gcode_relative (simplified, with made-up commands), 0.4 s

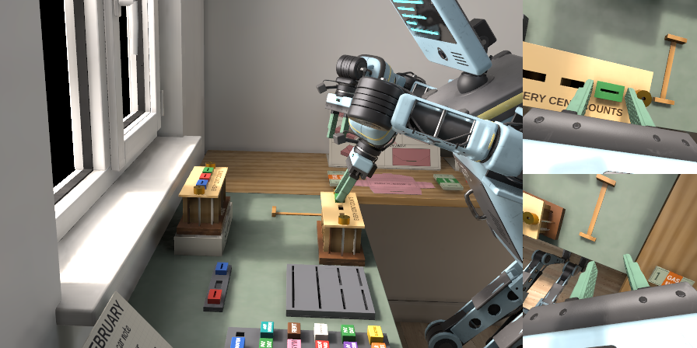R 426 -337 222, 17 12 -98, 57 -82 0, 44. L 428 -71 124, 45 0 -89, -1 -100 0, 53. Base. Camera 572 1526 634, 4 -96 -28, -100 -5 2

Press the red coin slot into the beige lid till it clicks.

T2 G91 G1 X25.8 Y36.7 Z24.5
